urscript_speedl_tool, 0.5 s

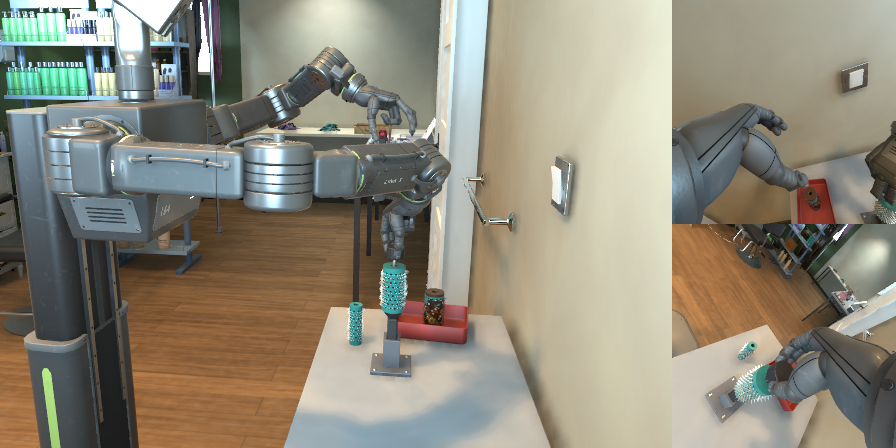R 112 327 1059, 0 100 0, -24 0 97, 24, tips 13 21 104, 20 56 105, 6 60 105, -9 36 47, -18 35 43. L 121 122 1223, 26 88 -39, -97 24 -11, 64, tips 13 -1 104, 19 -78 105, 6 -78 105, -8 -34 55, -18 -33 50. Base. Camera 573, 0 25 97, 100 -1 0

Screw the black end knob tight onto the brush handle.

speedl(in_tool([0.000, -0.001, 0.019, 0.00, 0.00, 0.00]), a=5) # right
rq_move(226) # right
set_thumb([0.000, 0.000, 0.000]) # right
set_index([0.000, 0.000, 0.000]) # right
set_middle([0.000, 0.000, 0.000]) # right
set_ring([0.000, 0.000, 0.000]) # right
set_little([0.000, 0.000, 0.000]) # right
speedl(in_tool([0.000, 0.000, 0.000, 0.00, 0.00, 0.00]), a=5) # left
rq_move(52) # left
set_thumb([0.000, 0.000, 0.000]) # left
set_index([0.000, 0.000, 0.000]) # left
set_middle([0.000, 0.000, 0.000]) # left
set_ring([0.000, 0.000, 0.000]) # left
set_little([0.000, 0.000, 0.000]) # left
set_base([0.000, 0.000, 0.000])
